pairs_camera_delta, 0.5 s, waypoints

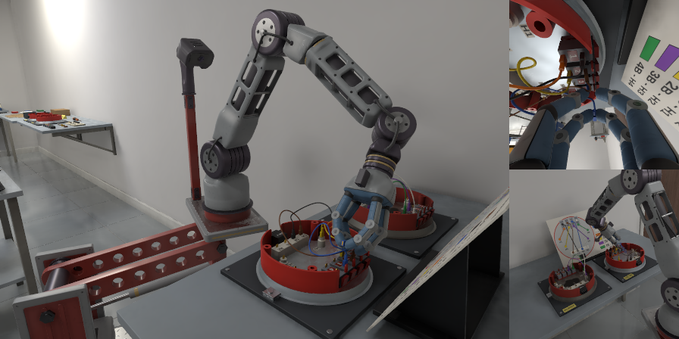R 183 141 638, -41 88 -22, 66 12 -74, 9, tips 18 -15 148, 18 10 147, -18 8 147, -18 -7 147. Base. Camera 414, -2 -96 -27

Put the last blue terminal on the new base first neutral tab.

position x=+0 y=+0 z=+0 rotation rx=+0.0 ry=+0.1 rz=-0.1 grip=-9 thumb thumb_x=+1 thumb_y=+7 thumb_z=-1 index index_x=+0 index_y=-2 index_z=+0 middle middle_x=+0 middle_y=-55 middle_z=-57 ring ring_x=+0 ring_y=+54 ring_z=-56
